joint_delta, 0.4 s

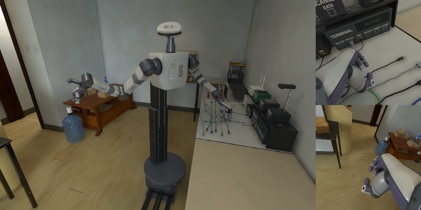R joints -44 15 103 109 8 -106 87, -191 -693 288, 5 -33 -94, -99 -13 0, 11, tips 17 28 106, 17 66 108, 7 43 74, -10 40 66, -21 39 59. L joints -42 47 10 118 19 -35 70, 365 393 74, 22 -34 -91, -83 -56 1, 9, tips 18 -30 106, 18 -64 108, 6 -44 75, -10 -40 67, -22 -39 60. Torso joints 831. Base. Camera 1029 -828 719, -75 54 -39, 59 81 -1

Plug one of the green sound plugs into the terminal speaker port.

R500500500500500499500501t500500500i500500500m500500500r500500500l500500500 L395655484478602689426499t500500500i500500500m500500500r500500499l500500500 B500500500
